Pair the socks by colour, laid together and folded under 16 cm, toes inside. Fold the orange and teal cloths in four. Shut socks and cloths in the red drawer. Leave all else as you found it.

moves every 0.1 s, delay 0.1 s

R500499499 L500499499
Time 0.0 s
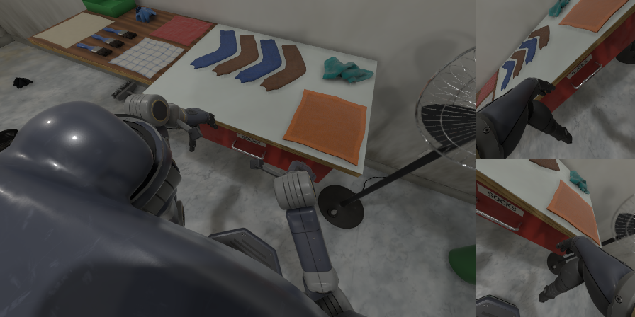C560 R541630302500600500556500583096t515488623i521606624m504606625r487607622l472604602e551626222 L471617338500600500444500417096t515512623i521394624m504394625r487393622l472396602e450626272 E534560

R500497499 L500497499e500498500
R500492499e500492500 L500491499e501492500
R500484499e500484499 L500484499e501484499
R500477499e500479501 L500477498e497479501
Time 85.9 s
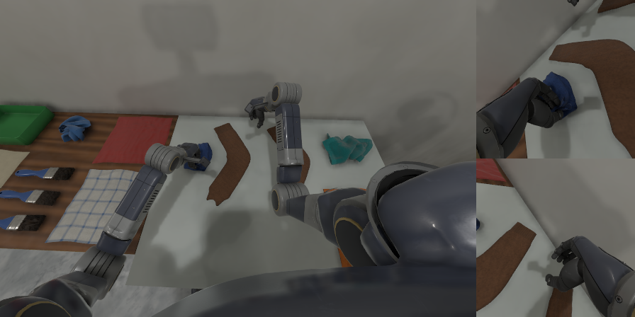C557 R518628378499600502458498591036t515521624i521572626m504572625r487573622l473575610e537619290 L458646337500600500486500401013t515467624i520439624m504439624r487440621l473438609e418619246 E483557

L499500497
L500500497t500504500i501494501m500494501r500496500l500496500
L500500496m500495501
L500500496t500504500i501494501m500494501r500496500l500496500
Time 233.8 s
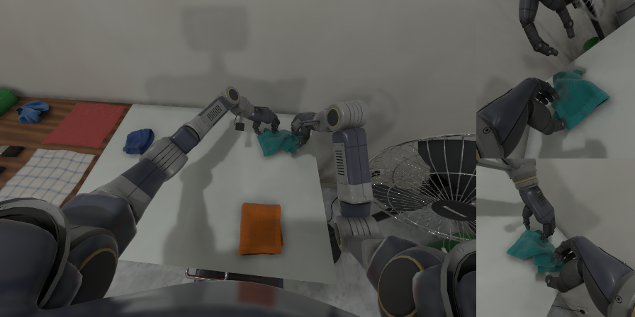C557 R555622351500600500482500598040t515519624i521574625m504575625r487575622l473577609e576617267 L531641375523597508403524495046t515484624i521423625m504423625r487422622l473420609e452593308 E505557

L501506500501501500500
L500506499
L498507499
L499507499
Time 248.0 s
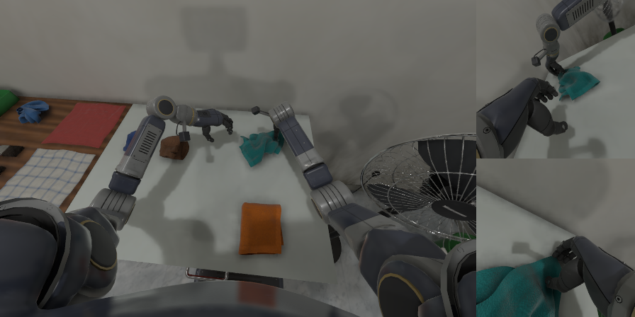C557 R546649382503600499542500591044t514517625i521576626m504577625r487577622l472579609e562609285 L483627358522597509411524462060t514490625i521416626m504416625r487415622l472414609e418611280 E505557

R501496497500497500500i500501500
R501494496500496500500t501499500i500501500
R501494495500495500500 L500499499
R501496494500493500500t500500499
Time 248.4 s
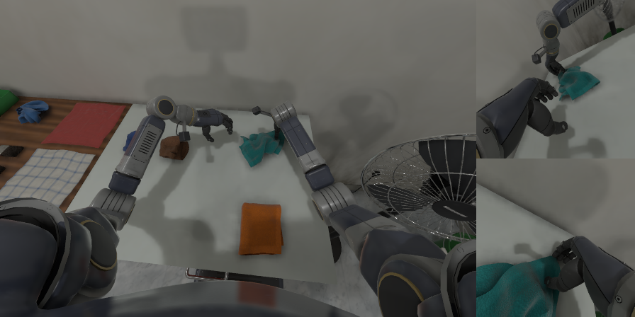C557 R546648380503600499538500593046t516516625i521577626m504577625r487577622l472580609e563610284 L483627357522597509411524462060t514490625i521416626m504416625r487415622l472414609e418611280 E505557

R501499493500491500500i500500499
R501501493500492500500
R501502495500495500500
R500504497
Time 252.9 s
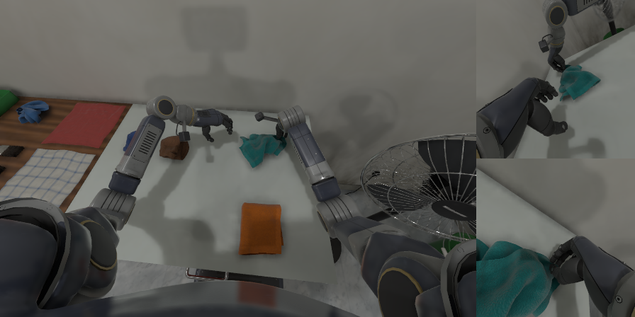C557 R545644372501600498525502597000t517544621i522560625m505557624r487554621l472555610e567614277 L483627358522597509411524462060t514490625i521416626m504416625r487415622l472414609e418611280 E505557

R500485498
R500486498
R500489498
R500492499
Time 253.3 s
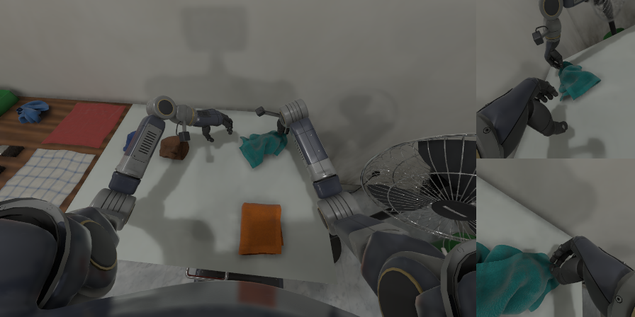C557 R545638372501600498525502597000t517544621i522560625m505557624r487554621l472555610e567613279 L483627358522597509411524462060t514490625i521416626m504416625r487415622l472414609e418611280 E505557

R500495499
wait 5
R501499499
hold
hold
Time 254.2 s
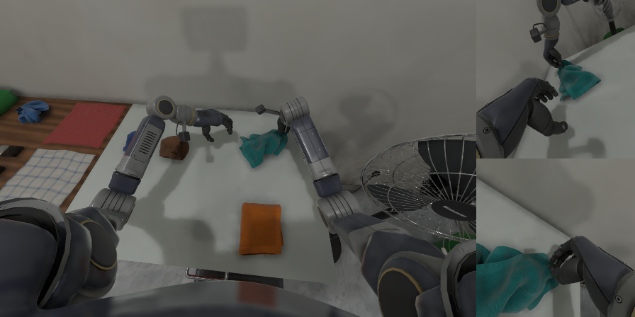C557 R545637372501600498525502597000t517544621i522560625m505557624r487554621l472555610e567613279 L483627358522597509411524462060t514490625i521416626m504416625r487415622l472414609e418611280 E505557

hold
R500497499
R499494499501500500500 L500499498
R498489498 L499499498
R497484497502500500500 L498499498501499499500
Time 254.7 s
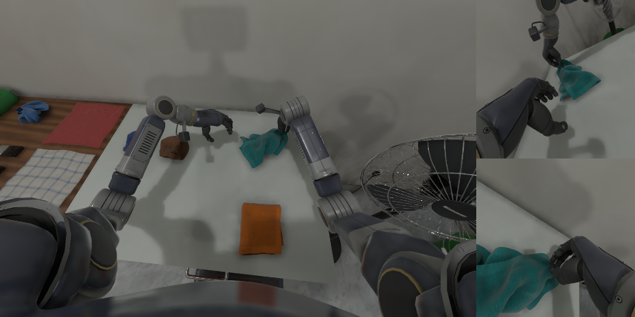C557 R545635372501600499525501597000t517544621i522560625m505557624r487554621l472555610e567612280 L483627357522597509411524462060t514490625i521416626m504416625r487415622l472414609e418611280 E505557

R496479497503500500500 L498498498
R496477497503500500500 L498498497501499499500
R496474496503500500500 L498497497501500498500
R495472496503500500500e502493509 L497497497501500498500
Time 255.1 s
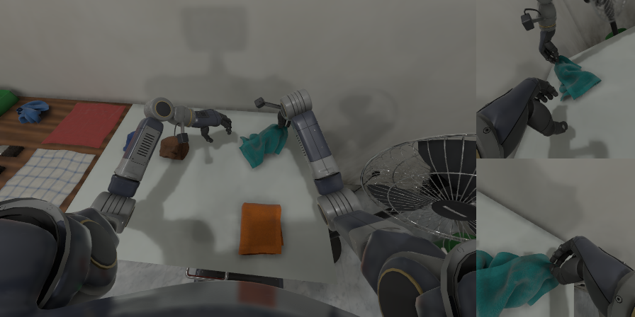C557 R543626371501600503525497597000t517544621i522560625m505557624r487554621l472555610e567611281 L482626357524596511412526461060t514490625i521416626m504416625r487415622l472414609e418612278 E505557

R494471496503500499500e502491510 L496498497501499498500
R495471496503500499500 L496498496501499498500
R495471496504500500500 L496497496501499498500
R495472495504500500500 L496497496501499498500
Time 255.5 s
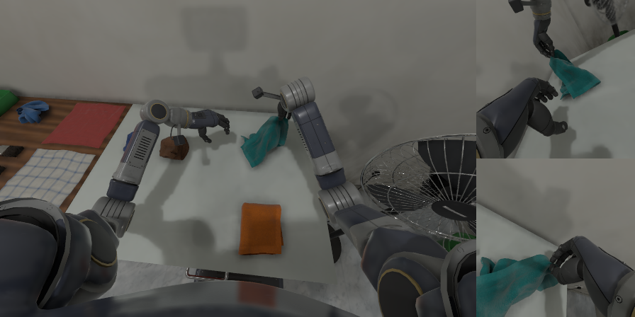C557 R541614370502600508525492596000t517544621i522560625m505557624r487554621l472555610e567609284 L480625356527595513413530461060t514490625i521416626m504416625r487415622l472414609e418614276 E505557

R495473495503500499500 L496497496501500497500
R495473494503500499500 L496497496501500497500
R495471494504500499500 L495497497501499497500
R494469493504500499500 L495497496501499498500
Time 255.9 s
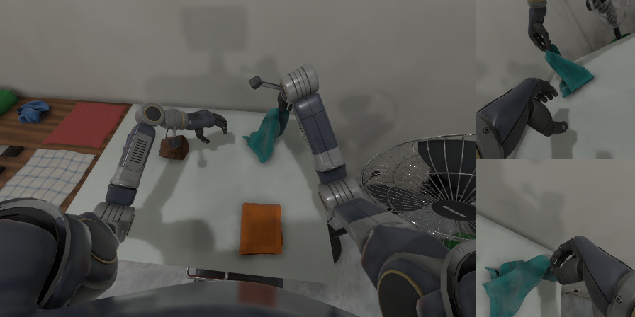C557 R538602368503599513525486596000t517544621i522560625m505557624r487554621l472555610e566606288 L478624355531594514415534461060t514490625i521416626m504416625r487415622l472414609e418615273 E505557

R493468492505500499500 L496497495501499498500
R494468491505500498500 L496497496502499497500
R495468491505500498500i498486495 L495497496502499497500
R494469491505500499500e499486512 L496497496501499498500
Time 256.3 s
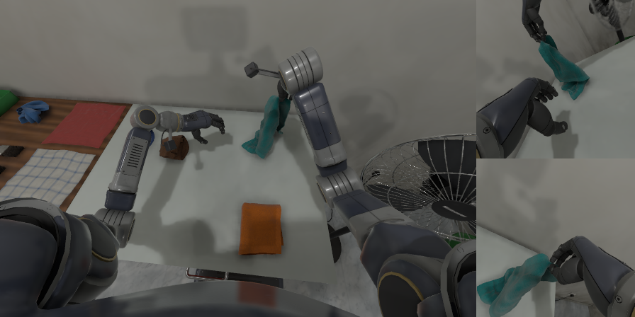C557 R536588365506598520525479594000t517544621i522560625m505557624r487554621l472555610e565601292 L476623354534592517417538460060t514490625i521416626m504416625r487415622l472414609e419617270 E505557

R494471491504500499500e500486511 L496497496501499498500
R495472491504500499500m500494498 L496497496501500497500
R496473492504500499500 L496497496501500497500
R497475492504500499500 L496497497501499498500
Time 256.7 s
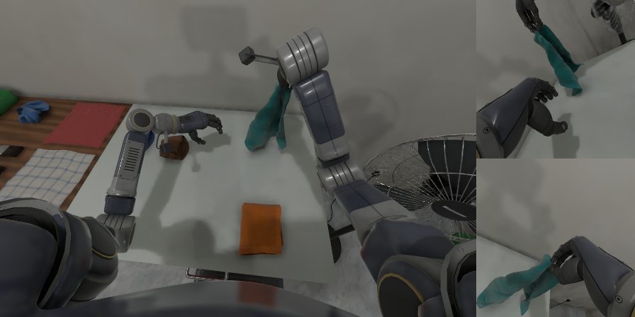C557 R533575362507596527525472593000t516544621i521560625m504557625r487554621l472555610e564595297 L475622352538591519419542460060t514490625i521416626m504416625r487415622l472414609e420618267 E505557

R497478492504500499500 L497497497501499498500e498500496
R498479493505500499500r500499500 L497498497e498500497
R498479493505500499500 L497498497501500499500e499501497
R498479493504500499500 L498498497501500498500
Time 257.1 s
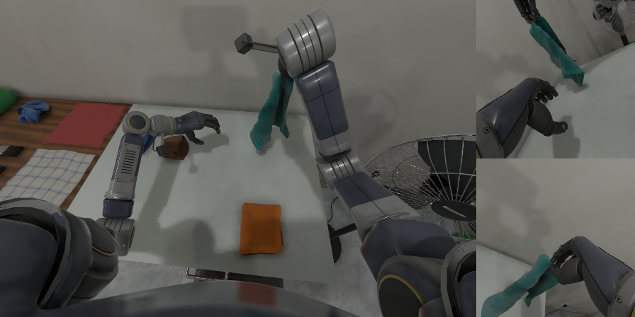C557 R532566360509594533524466591000t516544621i520560625m504556625r487553621l472555610e563590300 L473621352540589520420545460060t514490625i521416626m504416625r487415622l472414609e420619265 E505557

R498481493504500499500
R499484494503500499500 L499499498500499499500
R499488496503500499500 L499499498
R500492497i500485495
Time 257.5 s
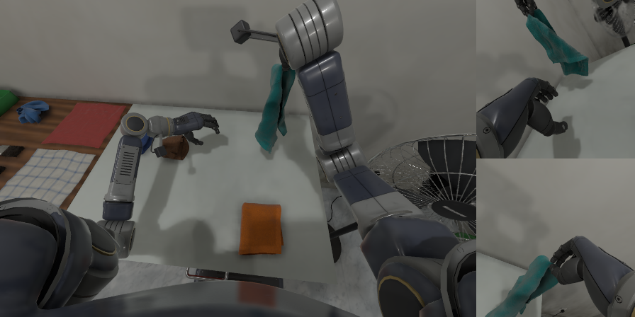C557 R531558358510592538524461589000t516544621i520560625m504557625r487553621l472555610e562586303 L472621351542588521421547459060t514490625i521416626m504416625r487415622l472414609e420619263 E505557

L500499499
Rt501516493
Rl500499500
Rt501517493
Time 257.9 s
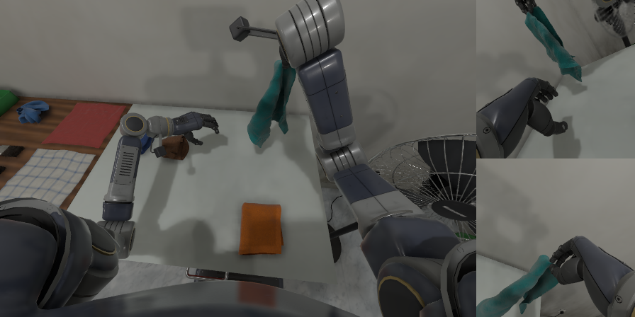C557 R531557358510591539524460588000t517544621i522560626m504556625r487553621l472555610e561585303 L472621351542588521421547459060t514490625i521416626m504416625r487415622l472414609e420620263 E505557

Rm500494497
Rr500499500
Rt501517492i498484494m500493497
Rl500499500
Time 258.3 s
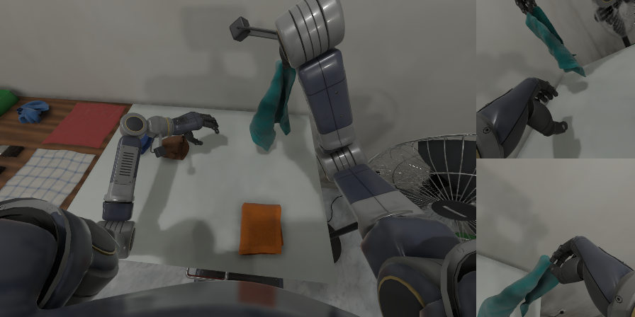C557 R531557358510592539524460588000t517544622i522560626m504556625r487552621l472554610e561585303 L472621351542588521421547459060t514490625i521416626m504416625r487415622l472414609e420619263 E505557

hold
hold
hold
L501499499
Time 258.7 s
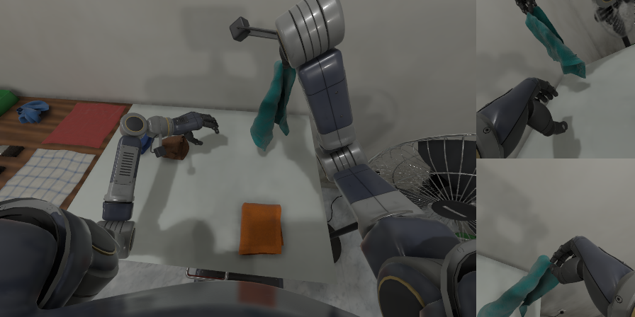C557 R531557358510592539524460588000t516544622i521560626m504556625r487552621l472553610e561585303 L472621351542588521421547459060t514490625i521416626m504416625r487415622l472414609e420619263 E505557

hold
hold
hold
hold
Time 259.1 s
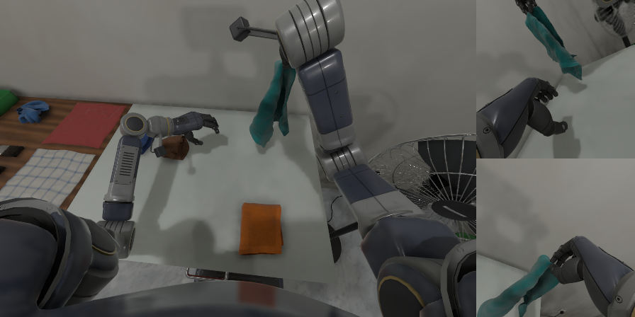C557 R531557358510592539524460588000t516544622i520560626m504556625r487552621l472553610e561585303 L472621351542588521421547459060t514490625i521416626m504416625r487415622l472414609e420619263 E505557

hold
hold
hold
hold
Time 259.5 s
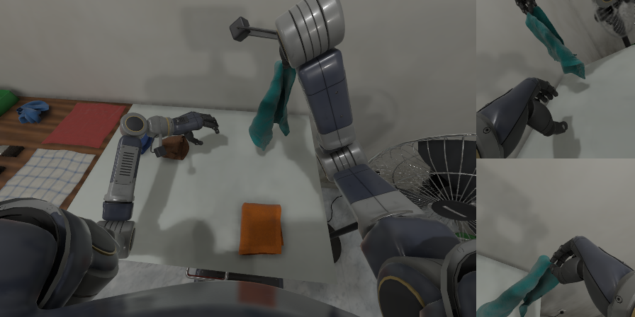C557 R531557358510592539524460588000t516544622i520560626m504556625r487552621l472553610e561585303 L472621351542588521421547459060t514490625i521416626m504416625r487415622l472414609e420619263 E505557

hold
hold
hold
hold
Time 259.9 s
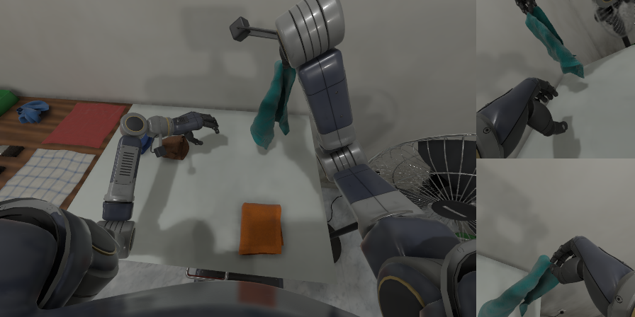C557 R531557358510592539524460588000t516544622i520560626m504556625r487552621l472553610e561585303 L472621351542588521421547459060t514490625i521416626m504416625r487415622l472414609e420619263 E505557

hold
hold
hold
hold
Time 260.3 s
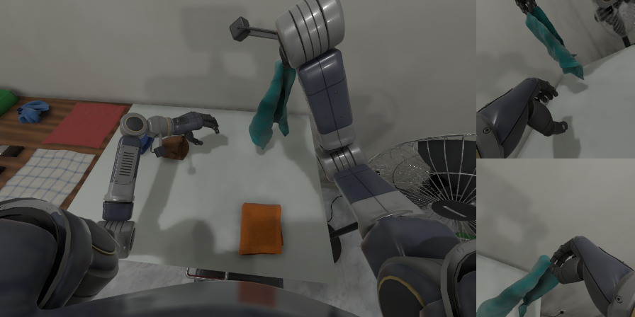C557 R531557358510592539524460588000t516544622i520560626m504556625r487552621l472553610e561585303 L472621351542588521421547459060t514490625i521416626m504416625r487415622l472414609e420619263 E505557

hold
hold
hold
hold
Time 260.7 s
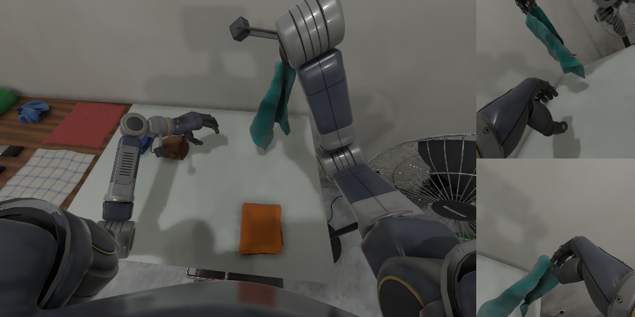C557 R531557358510592539524460588000t516544622i520560626m504556625r487552621l472553610e561585303 L472621351542588521421547459060t514490625i521416626m504416625r487415622l472414609e420619263 E505557

hold
hold
hold
hold
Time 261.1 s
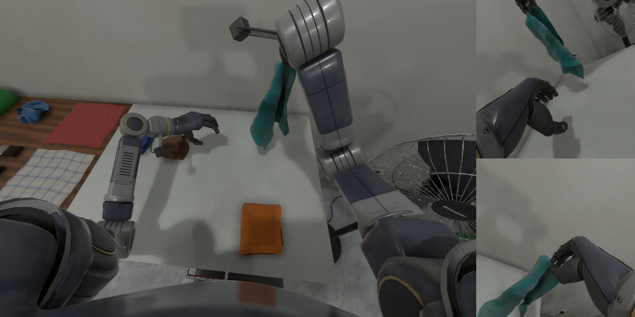C557 R531557358510592539524460588000t516544622i520560626m504556625r487552621l472553610e561585303 L472621351542588521421547459060t514490625i521416626m504416625r487415622l472414609e420619263 E505557

hold
hold
hold
hold
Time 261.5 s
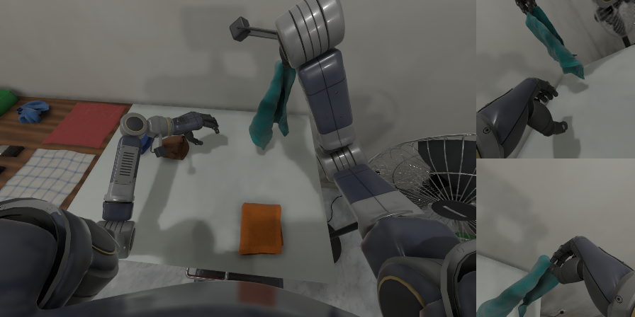C557 R531557358510592539524460588000t516544622i520560626m504556625r487552621l472553610e561585303 L472621351542588521421547459060t514490625i521416626m504416625r487415622l472414609e420619263 E505557

hold
hold
hold
hold
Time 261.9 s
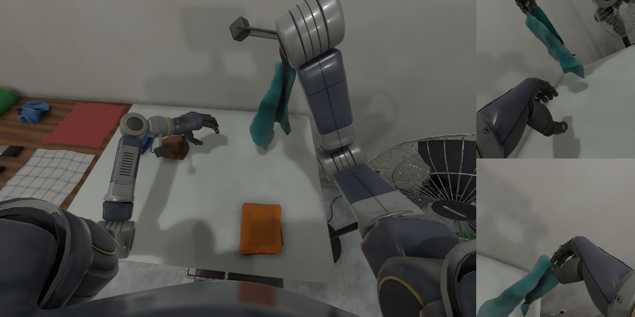C557 R531557358510592539524460588000t516544622i520560626m504556625r487552621l472553610e561585303 L472621351542588521421547459060t514490625i521416626m504416625r487415622l472414609e420619263 E505557

hold
hold
hold
hold
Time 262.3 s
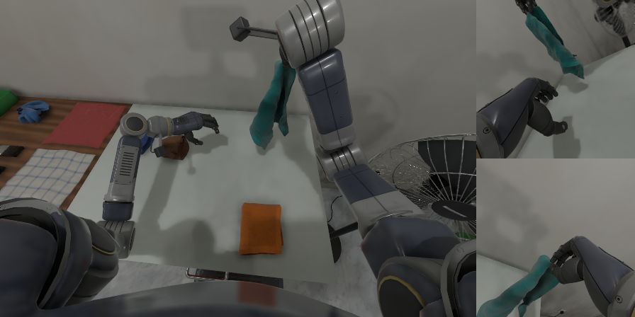C557 R531557358510592539524460588000t516544622i520560626m504556625r487552621l472553610e561585303 L472621351542588521421547459060t514490625i521416626m504416625r487415622l472414609e420619263 E505557

hold
R500499498500499500500 L500499498501500500500
R499499498500498500500
R499499498501496500500 L500498498
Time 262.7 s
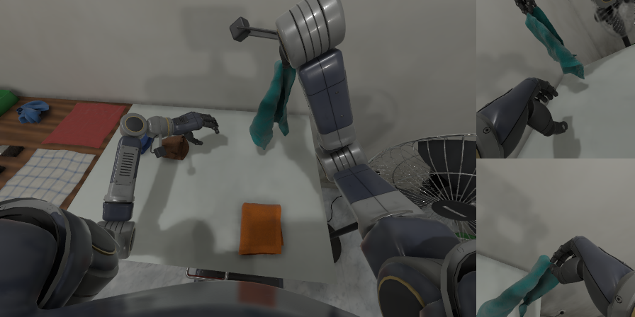C557 R531557357510592539523460589000t516544622i520560626m504556625r487552621l472553610e561585303 L472621351542588522421547460060t514490625i521416626m504416625r487415622l472414609e420620263 E505557

R498499498501494501500 L499497498500499499500
R497499498500492501500 L498497498
R496499498500490501500 L498497497501499499500
R496500498500489501500 L497496497501499499500
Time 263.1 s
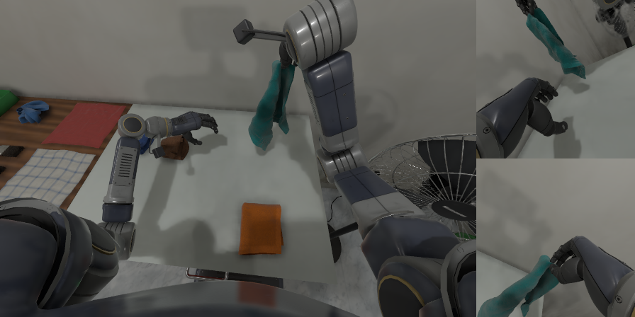C557 R529557357505591540514460590000t516544622i520560626m504556625r487552621l472553610e562586303 L471620351542588522422548459060t514490625i521416626m504416625r487415622l472414609e420620262 E505557

R495500498500488501500 L496496497501499499500
R495499498500487501500 L496496497501498499500
R495499498500486502500 L496496496501498498500
R494499497500486502500 L496495496501498498500
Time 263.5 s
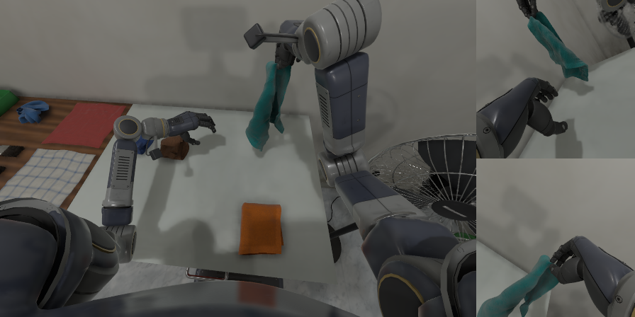C557 R526557357497592540497460592000t517544622i520560626m504556625r487552621l472553610e564589301 L470618350543587525424550458060t514490625i521416626m504416625r487415622l472414609e421621261 E505557

R494499497500486502500 L496494496
R494499498500485501500e507504497 L495495496501498499500
R494500499500485501500 L495495496501498498500
R495499498500486502500 L495495496501498498500
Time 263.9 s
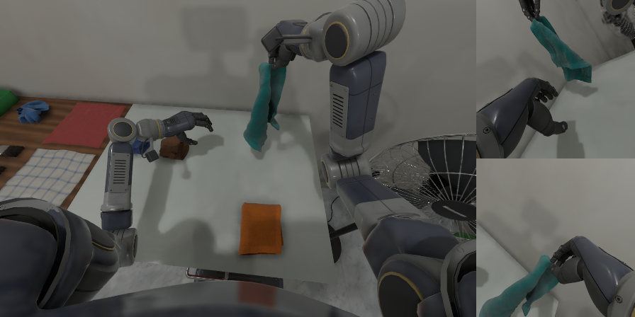C557 R523557356486591538478460589000t517544622i520561626m504555625r487552621l472553610e565590300 L468616348545585527427552456060t514490625i521416626m504416625r487415622l472414609e422622258 E505557

R495499498500486502500 L495494496501498499500
R495500498500487501500 L496495496501498499500
R495500498500488501500 L496495496501498498500
R496499498500488501500 L495495497
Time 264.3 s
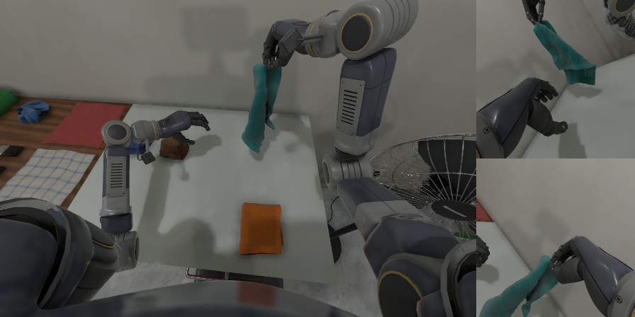C557 R520557356477591534461459583000t518544622i520561626m504555624r487552621l472553610e567592299 L465614347546584530429555455060t514490625i521416626m504416625r487415622l472414609e424623256 E505557

R496499499500488501500 L495495497501499499500
R496499499500488501500 L496496496501498499500
R495499498499487501500 L497496496501498498500
R495499498499486501500 L497496497
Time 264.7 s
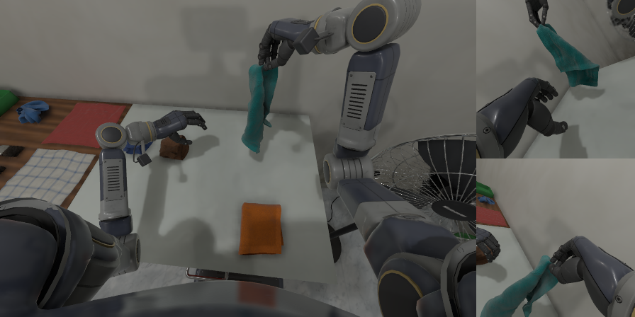C557 R518557356470591529447459575000t518544622i520561626m504554624r487552621l472553610e567592299 L463612346547582532432557454060t514490625i521416626m504416625r487415622l472414609e425623255 E505557

R495500498499486501500 L497496497501499499500
R495500499499486501500 L498497498
R495499499499486502500 L499498498
R495499498499487501500 L499498498
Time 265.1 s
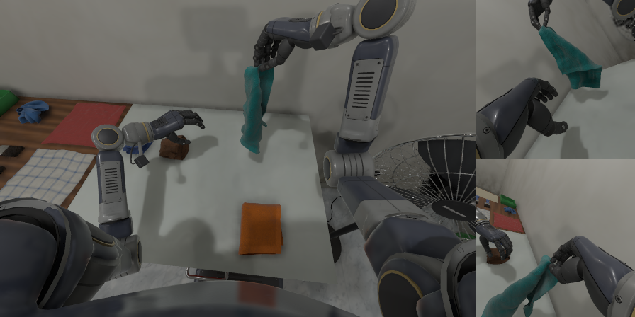C557 R515557355464591520433460562000t518544622i520561626m504554624r487552621l472553610e567590300 L462611346548581534433558454060t514490625i521416626m504416625r487415622l472414609e426624254 E505557

R496499498499487501500 L499499498500499499500
R496499499500487501500 L500499499
R496499499500488501500
R496500498499490501500
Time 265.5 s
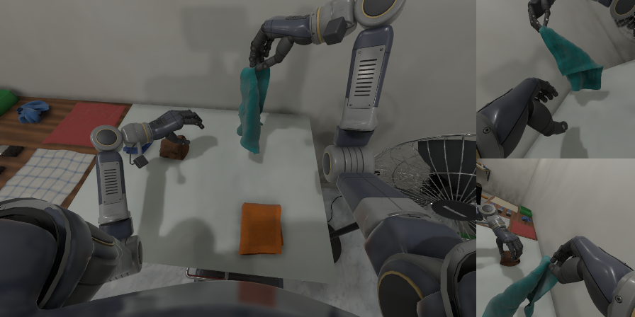C557 R513557355459591511423459548000t519544622i520561626m504554624r487552621l472553610e566588301 L462611346548581534434559453060t514490625i521416626m504416625r487415622l472414609e426624253 E505557

R497500498499491500500
R498499499500492500500
R498499499500494501500
R498499499499496501500
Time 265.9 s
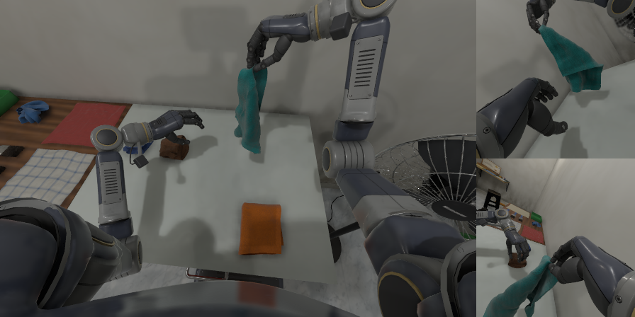C557 R511557355458590505417459538000t519544622i520561626m504554624r487552621l472553610e565585303 L462611346548581534434559453060t514490625i521416626m504416625r487415622l472414609e426624253 E505557

R499499499499497500500
hold
hold
hold
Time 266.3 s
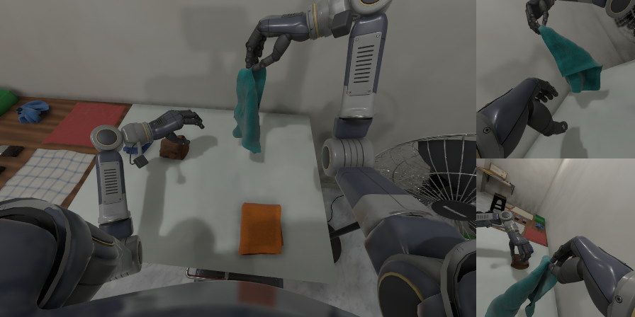C557 R511557354457590502416459536000t519544622i520561626m504553624r487552621l472553610e564584303 L462611346548581534434559453060t514490625i521416626m504416625r487415622l472414609e426624253 E505557

hold
hold
hold
hold
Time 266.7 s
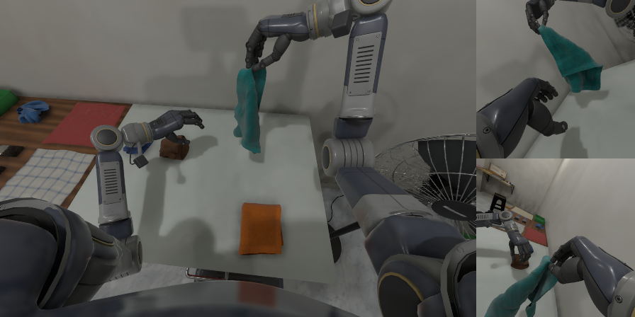C557 R511557355457590502416459536000t519544622i520561626m504553624r487552621l472553610e564584304 L462611346548581534434559453060t514490625i521416626m504416625r487415622l472414609e426624253 E505557

hold
hold
hold
hold
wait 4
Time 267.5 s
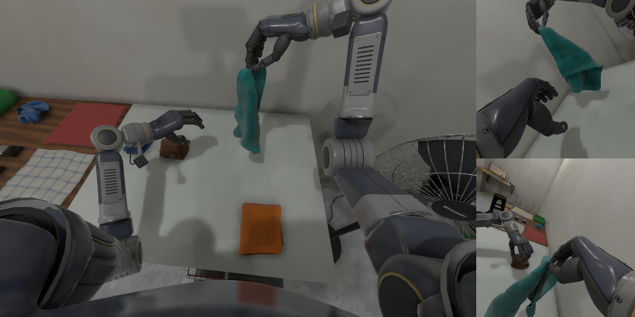C557 R511557355457590502416459536000t519544622i520561626m504553624r487552621l472553610e564584304 L462611346548581534434559453060t514490625i521416626m504416625r487415622l472414609e426624253 E505557

hold
hold
R501500498 L501499499499501500500t501494500i500506500m500507500r500505500l500505500
R501500498501499500500 L502498500498501500500i500510500m500510500
R502500498500498500500 L502497502496501500500t500494500i500505500m500505500r500505500l500504500
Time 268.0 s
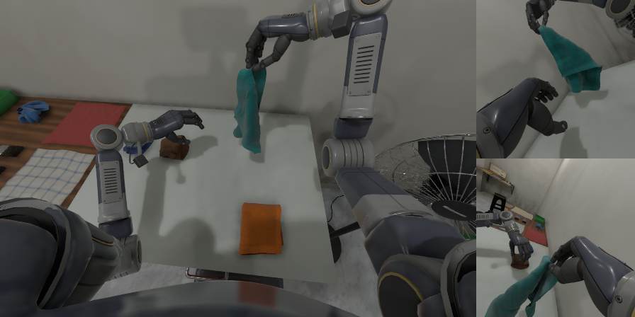C557 R511557354457590503416459535000t519544622i520561626m504553624r487552621l472553610e564584303 L462610346549581533434558453054t515488625i521419626m504419625r487418622l472417609e426624254 E505557

R502500498500497500500 L503497503494502500500t500496500i500504500m500504500r500505500l500504500
R502501497500496500500 L504496504493502499500t500496500i500502500r500505500l500505500
R502502497500496500500 L506495505491503498500t500499500m500501500
R503502497500495500500 L506495506490503498500t500492499i500506499m500503500
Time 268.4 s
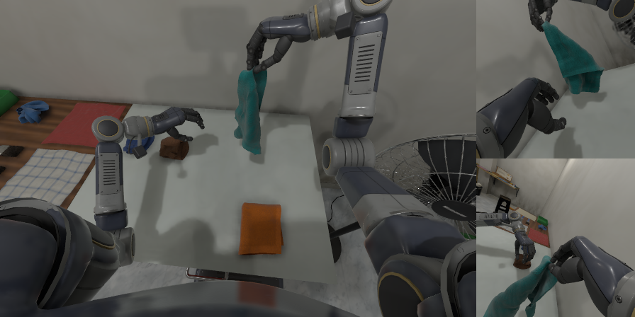C557 R512558354457590500414459531000t519544622i520561626m504553624r487552621l472553610e564583304 L463609347550583523433554449042t515482625i521425626m504425625r487424622l472423609e421621258 E505557

R503502497500495500500 L507495507489503499500t500498500i500502500m500501500
R503502497500495500500 L507494507488503498500i500499500
R503502496500494500500 L508494507487503498500t500503500
R504502496500493500500 L508495507487503498500e488484523
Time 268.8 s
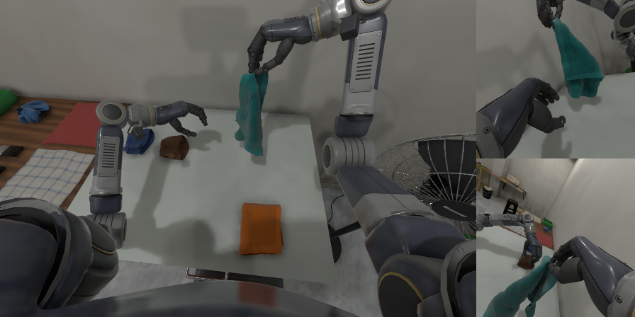C557 R513559353457590497412459525000t519544622i520561626m504553624r487552621l472553610e565583304 L466607350553584506432547444038t515479624i521427625m504426625r487425622l472423609e415616267 E505557

R504502496500493500500 L508495507487503498500t500501500
R503502497500494500500e506495501 L508495506487502498500
R503502497500494500500 L509495506488502498500
R504502496500494500500e506496500 L509496505488502497500
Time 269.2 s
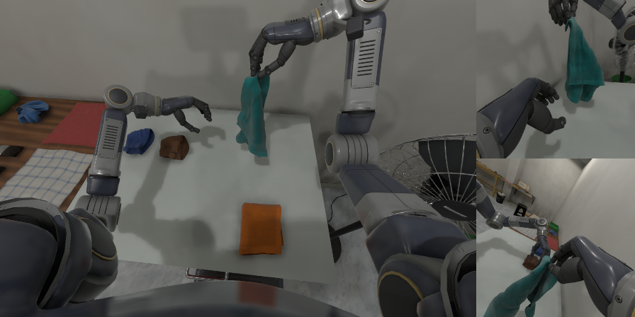C557 R514560352458591493410460516000t519544622i520561626m504553624r487552621l472553610e566582304 L470605352556582486431537438040t515481624i521426625m504426625r487425622l472423609e412609276 E505557

R504502496500495500500e508496500 L508497505489501497500t500499500r500502500l500502500
R503502497500496500500e507496500 L508497505489500497500t500495500i500503500m500501500
R502502497500496500500e504496501 L509497504489500497500t500498500i500502500
R502501497500496500500e505496500 L510498503488500497500t500495500i500503500m500502500
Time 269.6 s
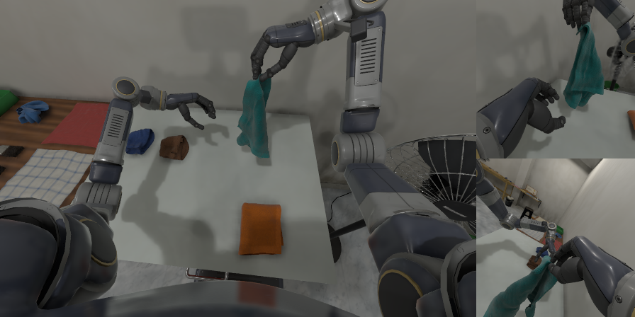C557 R515561351459590490409460509000t520544622i520561626m504553624r487552621l472553610e568580304 L474604355559576472431529433037t515478624i521427625m504427625r487427622l472425609e412605283 E505557

R502501498500497500500e506496500 L511498503487500496500t500501500i500501500m500501500
R502500498501498500500 L513498503487499496500i500499500
R501500498500498501500 L513498503487499496500i500499500
R500500498500499500500 L513498503487499495500
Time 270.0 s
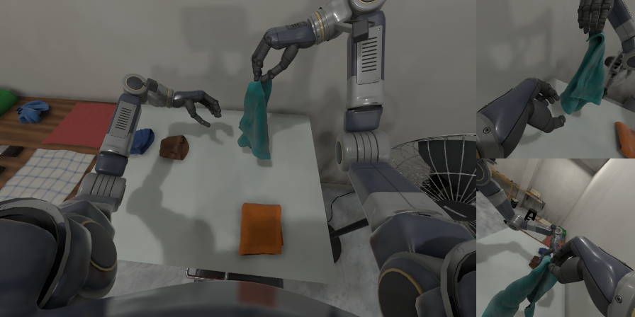C557 R516562350459591488409459505000t520544622i520561626m504553624r487552621l472553610e570579304 L479603356563565458433519428035t515478624i521428625m504428625r487427622l472425609e414603288 E505557

L513498503487499495500
R500499499 L513499502487500495500
L513499502488500495500
L512499502489499495500
